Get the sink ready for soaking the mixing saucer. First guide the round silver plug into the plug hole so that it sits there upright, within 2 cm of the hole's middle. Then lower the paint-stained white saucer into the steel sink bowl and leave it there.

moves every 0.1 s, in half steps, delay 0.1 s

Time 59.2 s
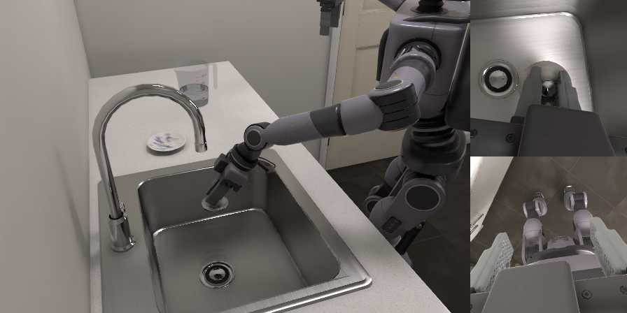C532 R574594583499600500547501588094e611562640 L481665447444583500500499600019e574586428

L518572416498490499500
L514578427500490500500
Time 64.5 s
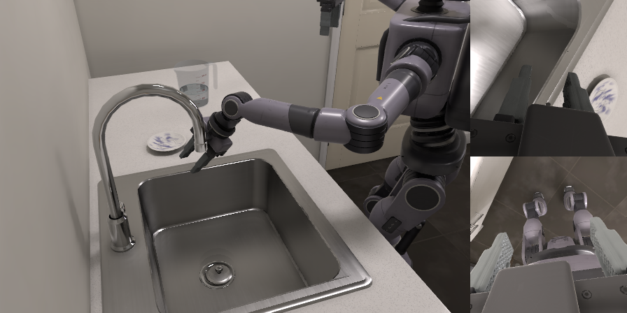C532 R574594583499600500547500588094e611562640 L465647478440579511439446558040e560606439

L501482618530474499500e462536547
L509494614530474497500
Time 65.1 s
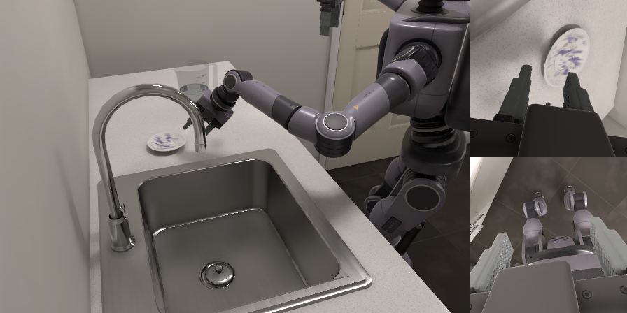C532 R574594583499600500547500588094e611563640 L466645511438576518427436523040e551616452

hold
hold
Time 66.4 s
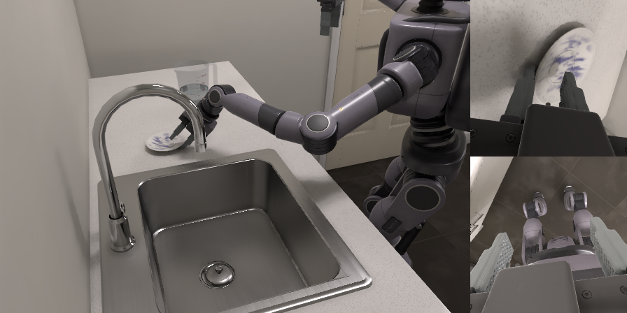C532 R574594583499600500547501588094e611563640 L453656516436575517428433520032e546622464

hold
hold
L498502499
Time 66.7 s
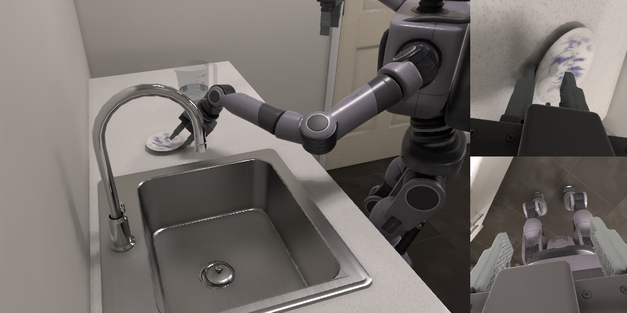C532 R574594583499600500547501588094e611563640 L453656516436575517428433520007e546622464

hold
hold
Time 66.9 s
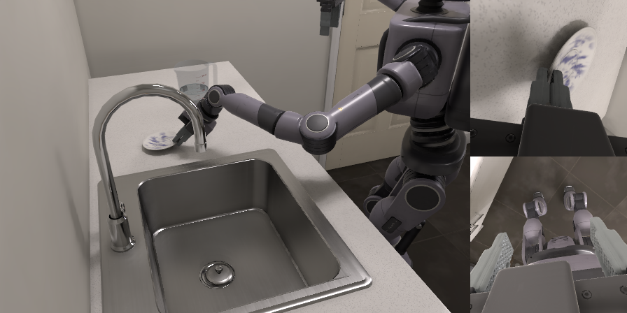C532 R574594583499600500547501588094e611563640 L452656516435574517429432520005e546622464

L503502499
L503482499
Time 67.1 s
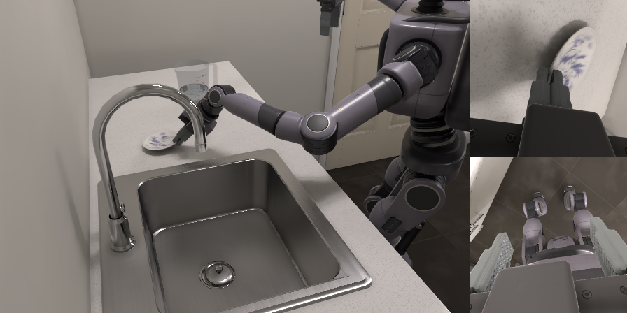C532 R574594583499600500547501588094e611563640 L452656516435574518429432519005e547622463

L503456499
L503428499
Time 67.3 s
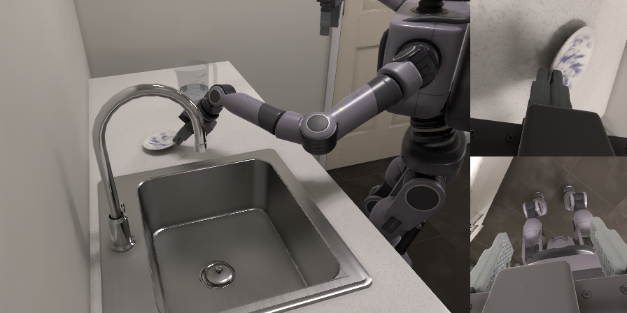C532 R574594583499600500547500588094e611563640 L452653516434573517429432519003e546620463

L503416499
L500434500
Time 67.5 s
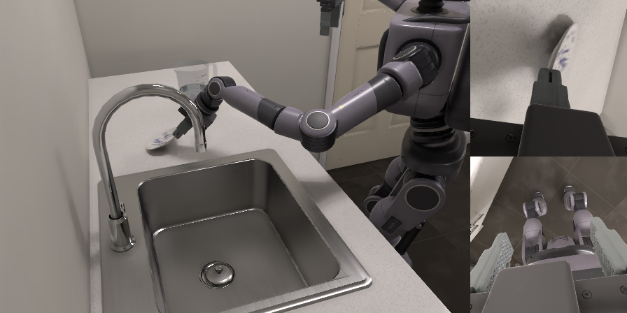C532 R574594583499600500547500588094e611563640 L452645516435574517428433520002e545617463

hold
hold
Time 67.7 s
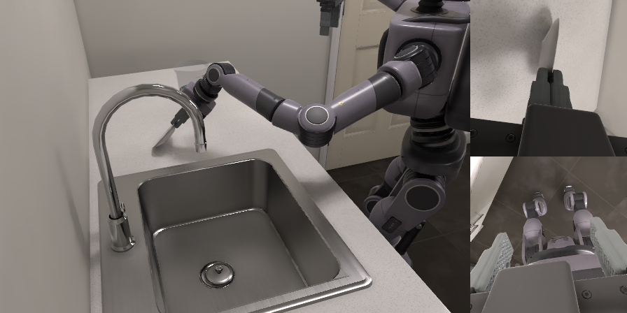C532 R574594583499600500547501588094e611563640 L453639516435574517428433520005e544616464

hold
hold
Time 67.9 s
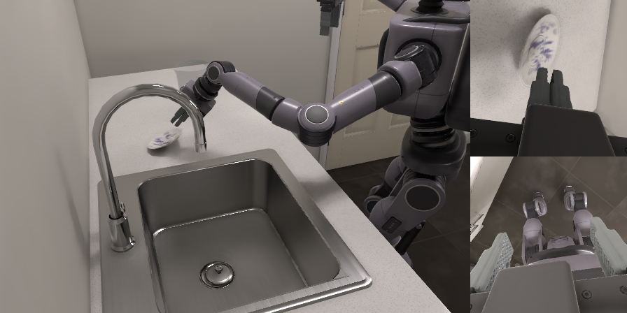C532 R574594583499600500547500588094e611563640 L452639516436575517428433520005e544616464

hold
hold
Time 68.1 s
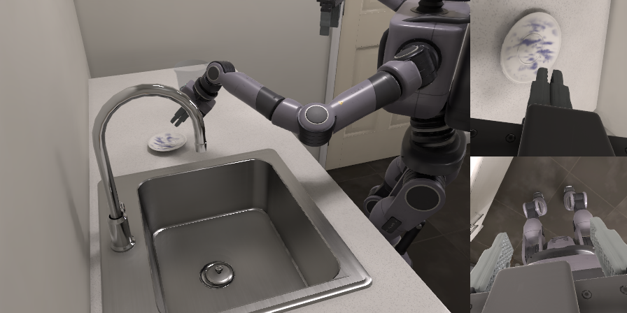C532 R574594583499600500547501588094e611563640 L453639516435574517428433520005e544616464

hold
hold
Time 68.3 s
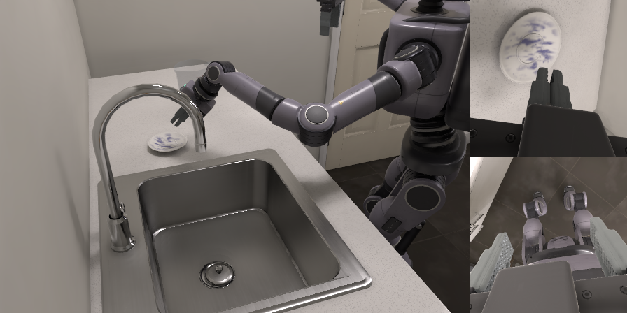C532 R574594583499600500547500588094e611563640 L452639516435574517428433520000e544616464

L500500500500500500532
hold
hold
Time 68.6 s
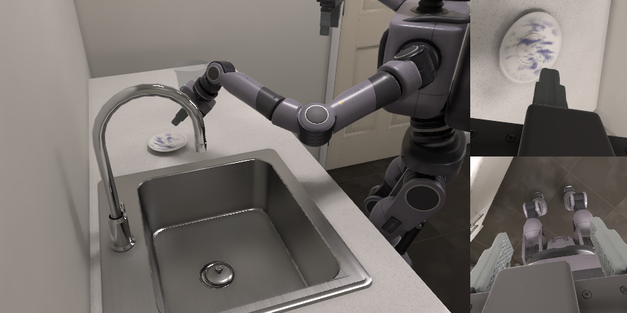C532 R574594583499600500547500588094e611563640 L452639516435574517428433520000e544616464

hold
hold
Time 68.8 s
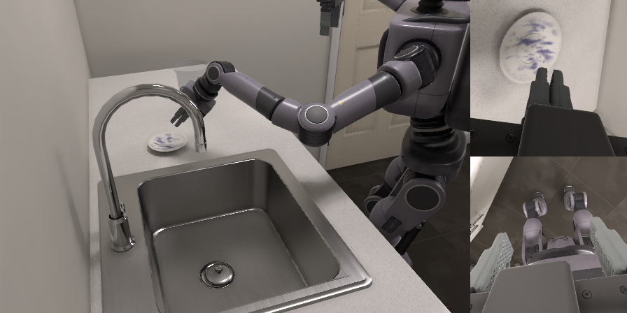C532 R574594583499600500547500588094e611563640 L452640516435574517428433520032e544616464

hold
L511516497
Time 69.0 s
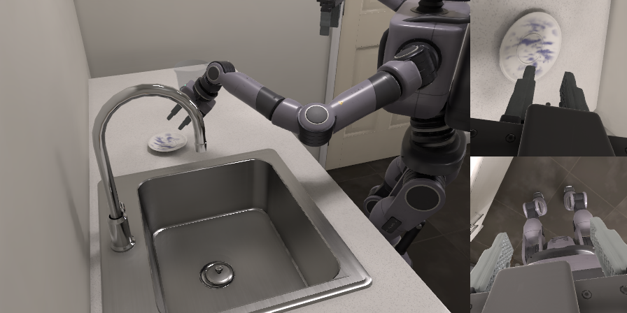C532 R574594583499600500547500588094e611563640 L452640516435574517428433520032e544616464

L532546491501498498500
L539568489501496498500
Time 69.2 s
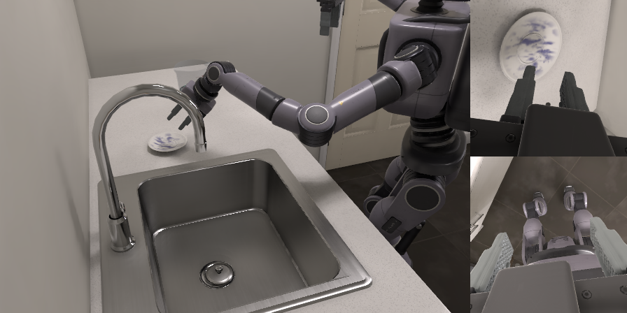C532 R574594583499600500547501588094e611563640 L454642515436574517428433519032e546617461

L525570493
L504556499500498500500
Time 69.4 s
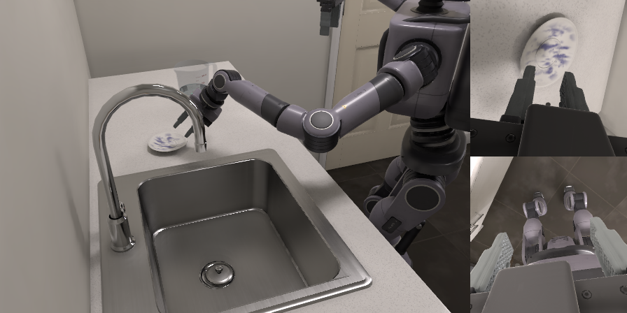C532 R574594583499600500547500588094e611563640 L458649514436575516427434518032e548619458

L489536503
L480518504
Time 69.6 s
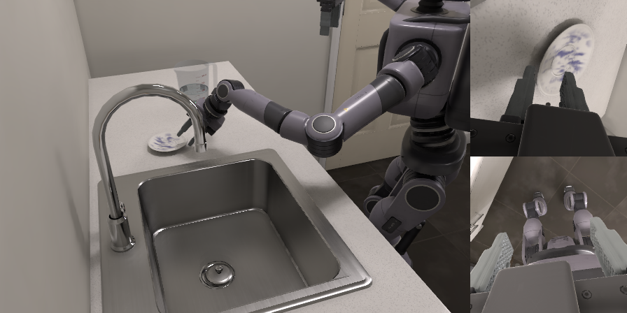C532 R574594583499600500547501588094e611563640 L458655514436575516427434518032e548621459

L475508505
L479502506
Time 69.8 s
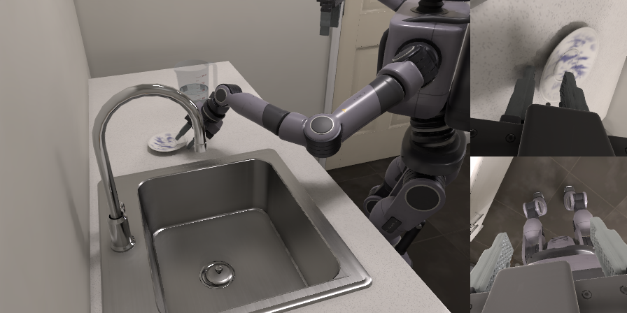C532 R574594583499600500547501588094e611563640 L456656515436575516427434518032e547621461

hold
hold
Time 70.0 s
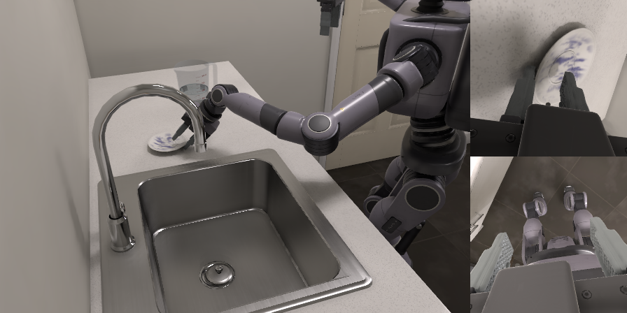C532 R574594583499600500547501588094e611563640 L454656515436575516427434518032e547621463

L498502499
hold
L498502499500500500468
hold
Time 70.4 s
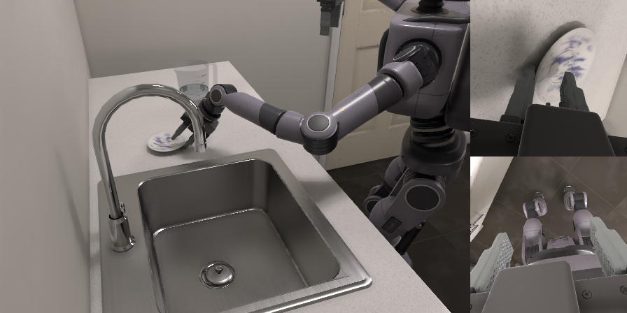C532 R574594583499600500547501588094e611563640 L454656515436575516427434518032e547621463

hold
hold
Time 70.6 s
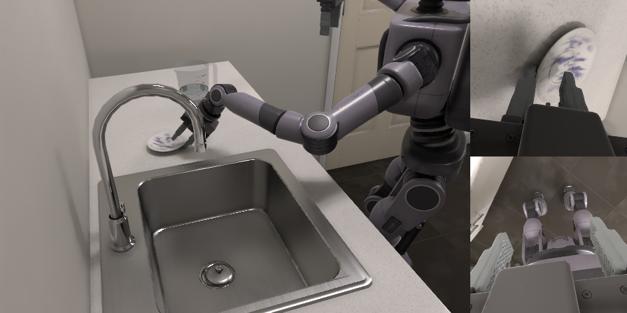C532 R574594583499600500547500588094e611563640 L454656515436575516427434518006e547621463

hold
hold
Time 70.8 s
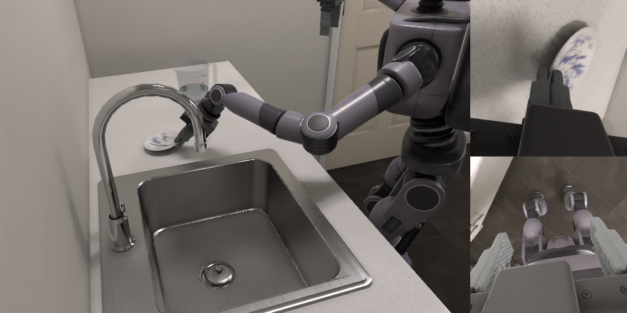C532 R574594583499600500547501588094e611563640 L453656515435574516428433518005e547621463

L502494501
L502470501
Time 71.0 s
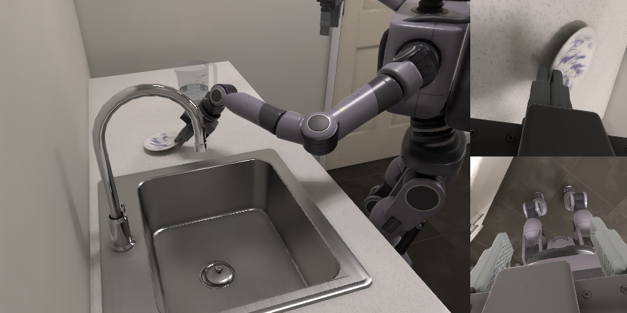C532 R574594583499600500547500588094e611563640 L453655515435574516428433517004e547621462

L502442501
L503418499
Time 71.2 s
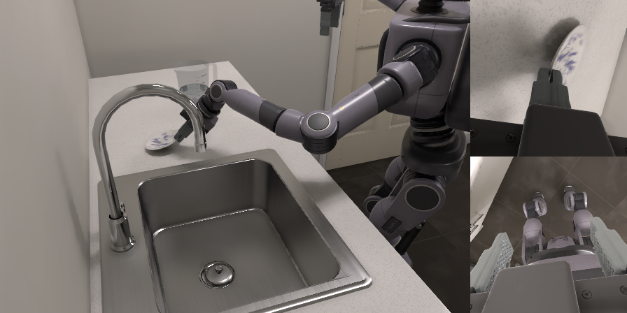C532 R574594583499600500547500588094e611563640 L454650515435575516428433518002e546619462

L500422500
L500454500
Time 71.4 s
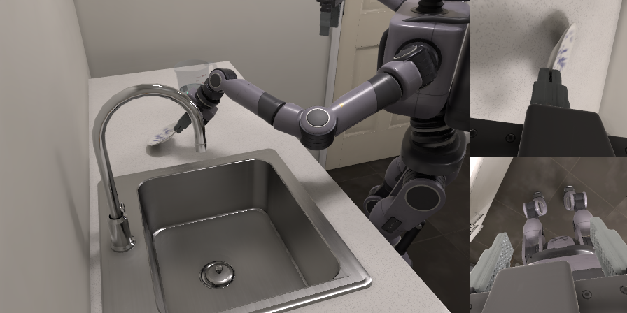C532 R574594583499600500547500588094e611563640 L454641515436575516427434518002e545616463

hold
hold
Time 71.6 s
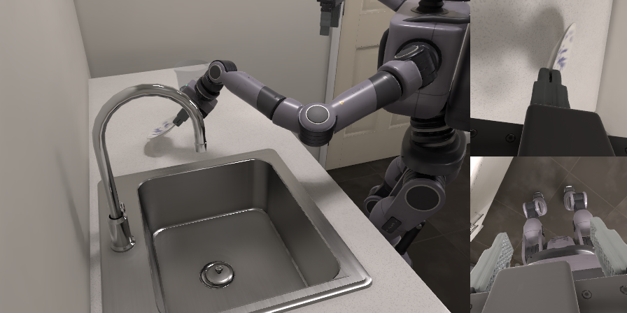C532 R574594583499600500547500588094e611563640 L454639515436575516427434518001e544615463

hold
L518482464500500500500
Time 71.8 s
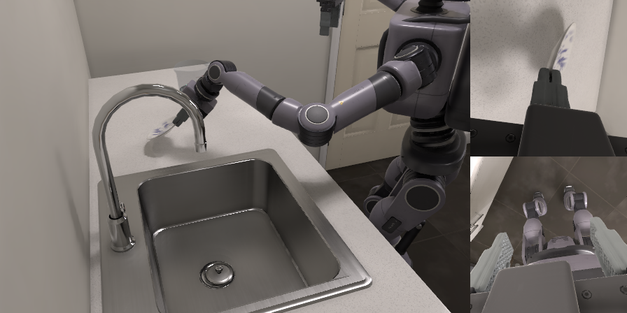C532 R574594583499600500547500588094e611563640 L454639515436575516427434518001e544615463

L536468425501498498500
L544464400499498497500
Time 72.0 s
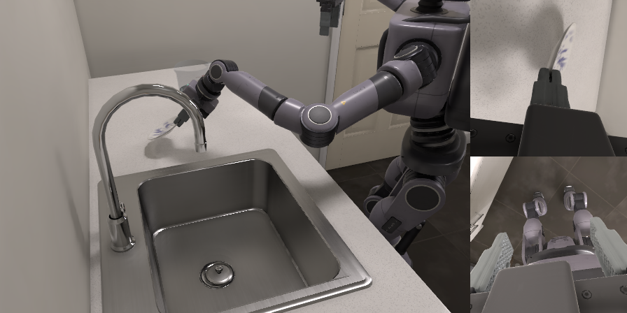C532 R574594583499600500547501588094e611563640 L457636508436575515427434517002e547613456

L542474400499498497500
L538484399499498497500
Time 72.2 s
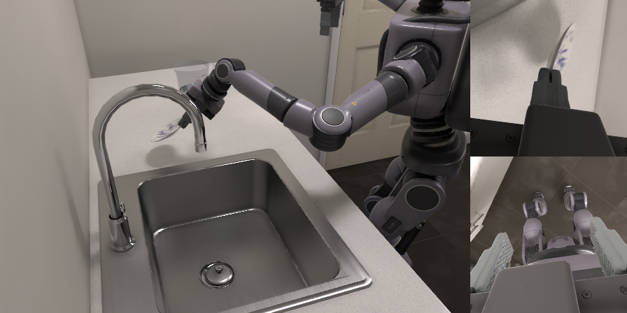C532 R574594583499600500547501588094e611563640 L461633498437576514426435517001e552610448

L535488396
L531496392499498497500
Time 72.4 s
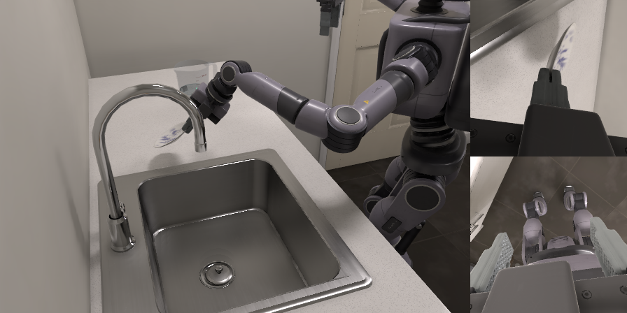C532 R574594583499600500547501588094e611563640 L465633487437577514425436517001e559605440

L529506394499498496500
L525526401
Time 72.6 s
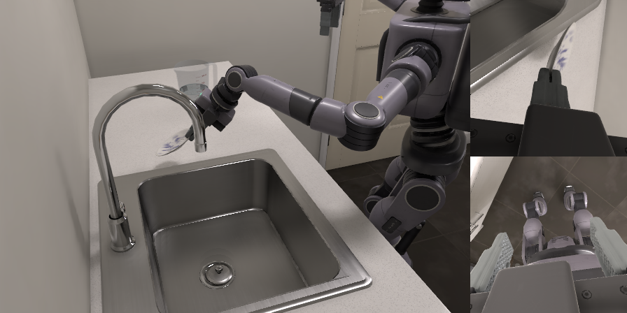C532 R574594583499600500547501588094e611563640 L468633476438578513424437517001e565599434

L520542403499498497500
L516564415
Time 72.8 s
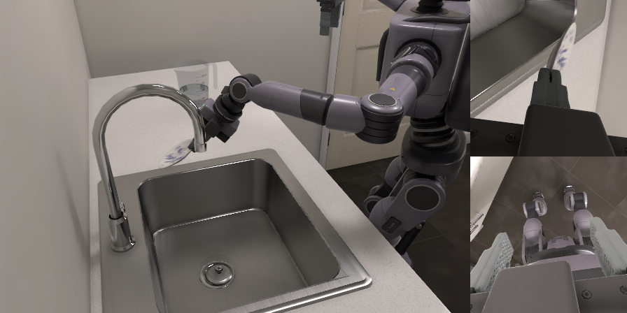C532 R574594583499600500547501588094e611563640 L470638465439578513424438517001e571593430

L512578428499498497500
L507592445499498497500
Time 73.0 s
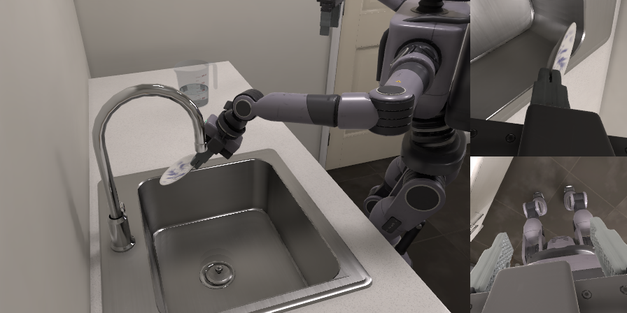C532 R574594583499600500547501588094e611563640 L472646458440579513423438516001e573589429

L503598457499496497500
L503606471
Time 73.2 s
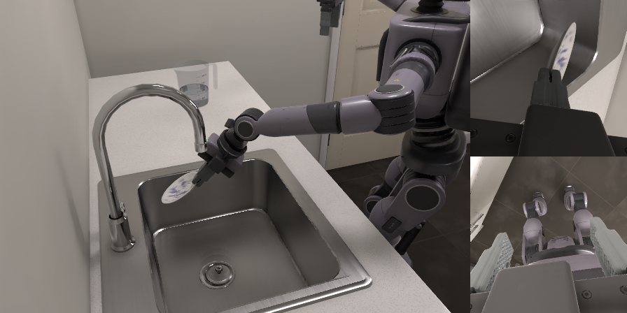C532 R574594583499600500547501588094e611563640 L472656453440579512422439516001e572591429

L502608480501498498500
L502610486501498498500
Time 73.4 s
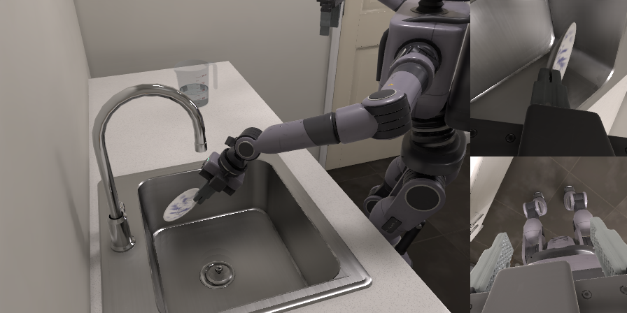C532 R574594583499600500547501588094e611563640 L472667451441580512422440515001e570595430

L501608490499498497500
L499596496
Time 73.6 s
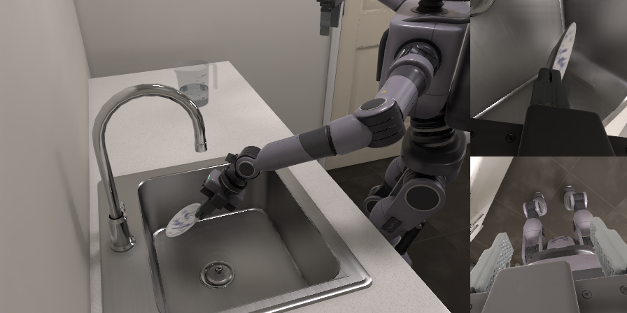C532 R574594583499600500547501588094e611563640 L473679450442580511421441515001e568601432

L499584497
L501564498
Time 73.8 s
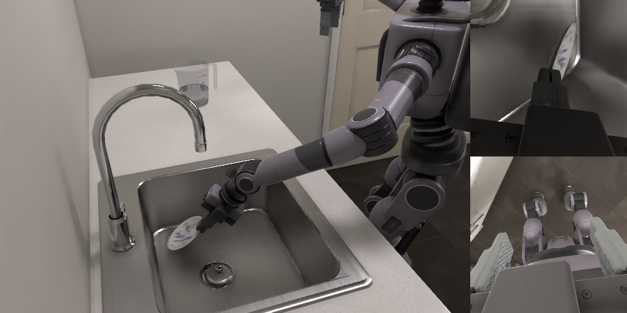C532 R574594583499600500547501588094e611563640 L473688450442581511421441515001e567607434

L500550500
L500544500
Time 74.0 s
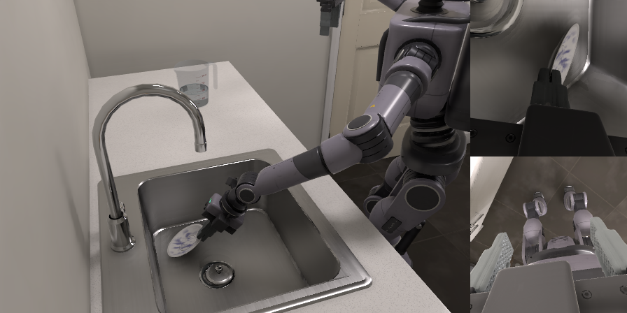C532 R574594583499600500547501588094e611563640 L472693450441580511421440515002e566610435

L503548499
L504536499
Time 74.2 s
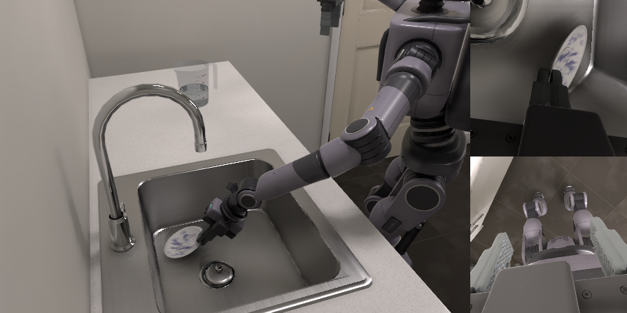C532 R574594583499600500547501588094e611563640 L472697450440579511422439515004e565613436

L502518501
hold
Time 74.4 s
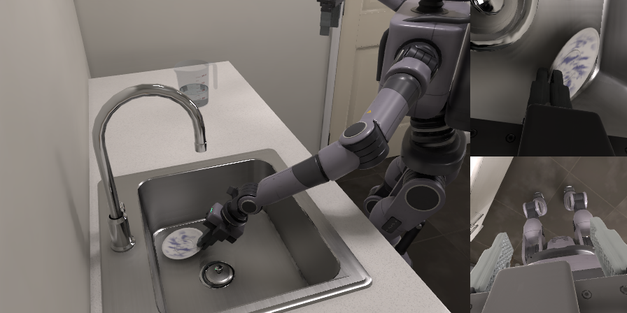C532 R574594583499600500547501588094e611563640 L473699450440579511422439515005e565614437

hold
L501508503499500496535
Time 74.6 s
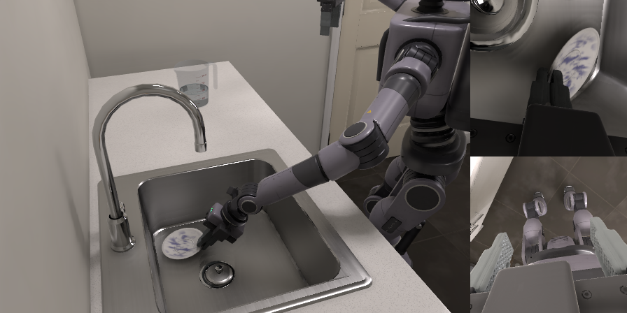C532 R574594583499600500547501588094e611563640 L473699450440580511422439515005e565615437

hold
hold
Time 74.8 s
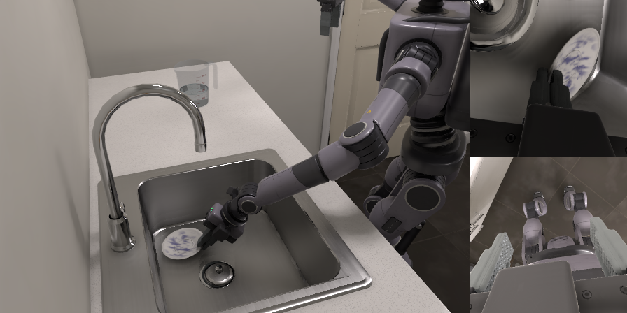C532 R574594583499600500547501588094e611563640 L473699450441580511422440515013e565615437

hold
hold
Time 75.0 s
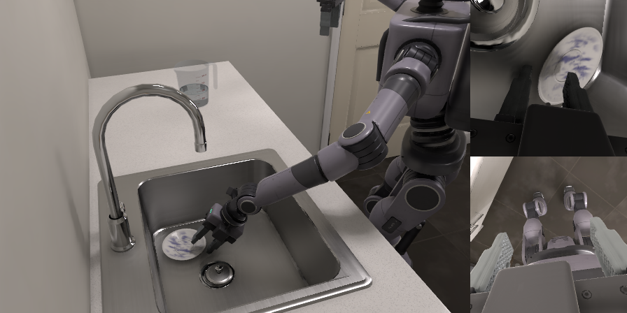C532 R574594583499600500547501588094e611563640 L472699450441580511421440515039e565615437

hold
L504498499
L515480498
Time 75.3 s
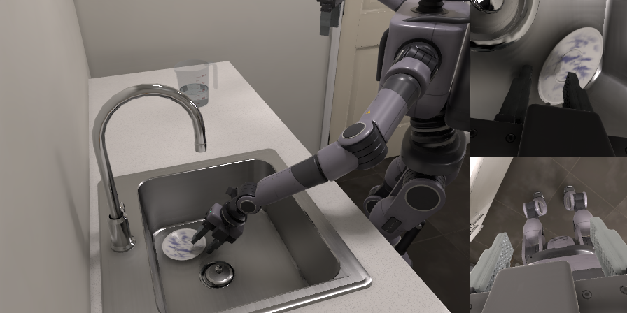C532 R574594583499600500547501588094e611563640 L472699450441580511421440515040e565615437

L526454496
L532428497
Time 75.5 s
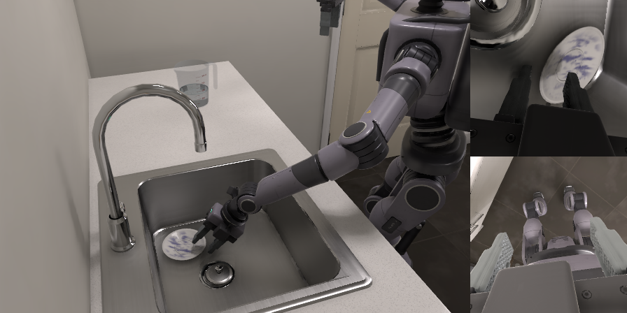C532 R574594583499600500547500588094e611563640 L474697450442581511421441515040e567609434

L531414501
L524408505
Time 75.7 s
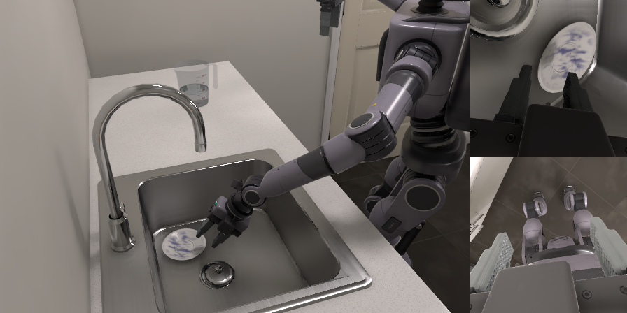C532 R574594583499600500547500588094e611563640 L478689449442581510421441515040e569601431

L518406508
L512406510
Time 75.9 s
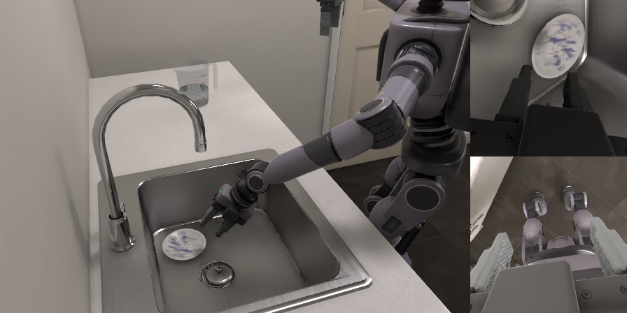C532 R574594583499600500547500588094e611563640 L480679449442581510421441515040e572592429

L505404510
L501416511
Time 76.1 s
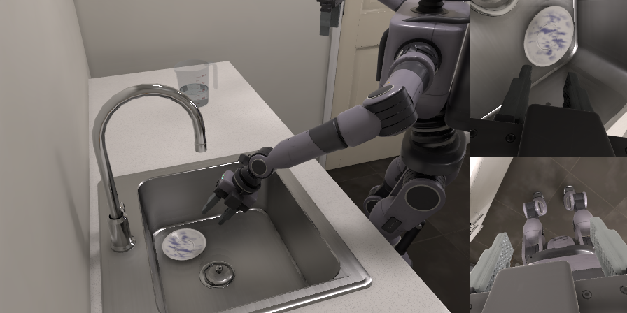C532 R574594583499600500547500588094e611563640 L481669450442580510421441515040e574586428

L499428510
L500460508
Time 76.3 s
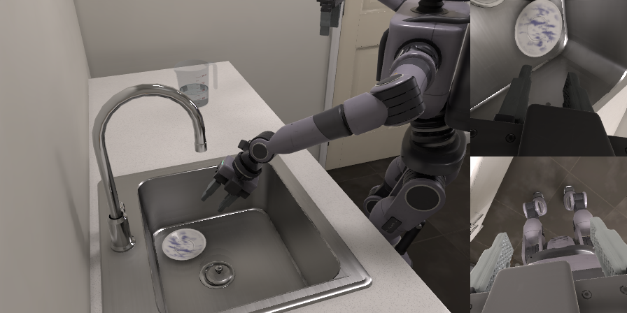C532 R574594583499600500547500588094e611563640 L481661451442581510421441515040e576582428

L499484502
hold
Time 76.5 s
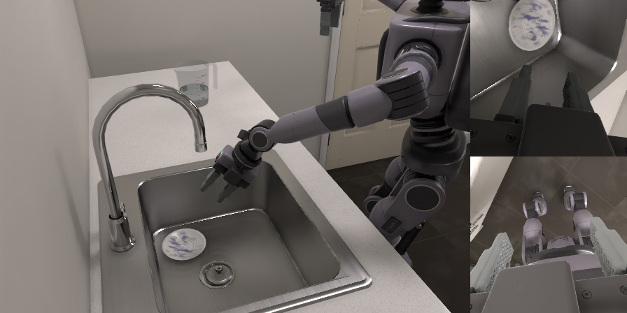C532 R574594583499600500547500588094e611563640 L481657452442581510421441515040e576581428

L498500499
hold
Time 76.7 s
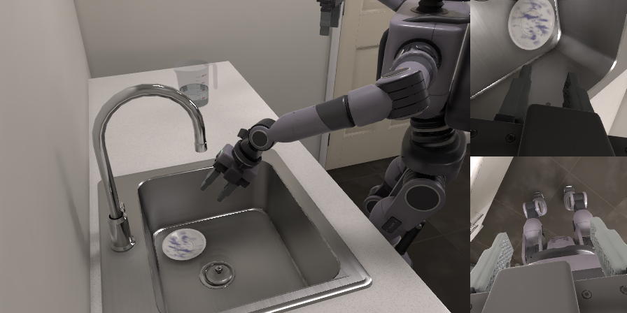C532 R574594583499600500547500588094e611563640 L481657452442581510421441515040e576581428

hold
hold
